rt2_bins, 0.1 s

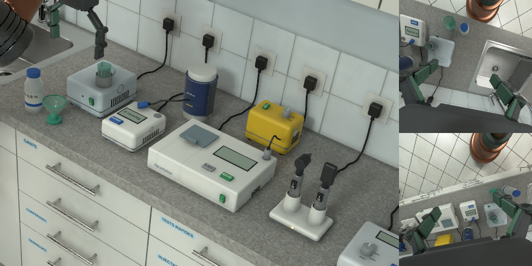R 384 -443 371, 0 0 -100, 0 100 0, 138. L 639 -108 381, 0 0 -100, 0 100 0, 138. Camera -728 -1484 1160, 72 42 -56, 57 -82 12

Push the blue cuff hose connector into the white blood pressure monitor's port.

0 133 127 123 131 121 133 74 128 128 128 128 128 128 0
